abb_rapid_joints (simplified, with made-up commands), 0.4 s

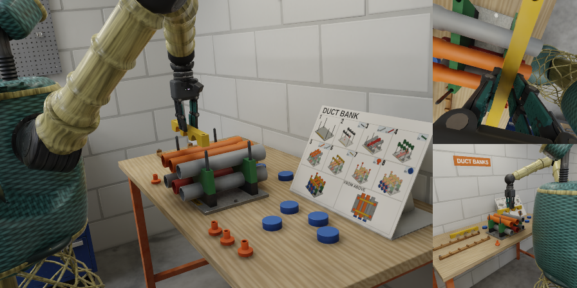R joints 158 45 38 132 -52 -68 -19, 506 -196 255, -1 3 -100, -97 22 2, 24. Torso joints 566. Base. Camera -203 -1313 526, 57 78 -25, 79 -61 -10
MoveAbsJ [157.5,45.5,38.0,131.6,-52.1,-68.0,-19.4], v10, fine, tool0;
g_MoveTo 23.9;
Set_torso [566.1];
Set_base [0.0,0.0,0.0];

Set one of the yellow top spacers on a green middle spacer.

MoveAbsJ [157.4,44.5,37.8,131.9,-52.7,-68.3,-19.5], v20, fine, tool0;
g_MoveTo 16.4;
Set_base [0.1,0.0,0.0];
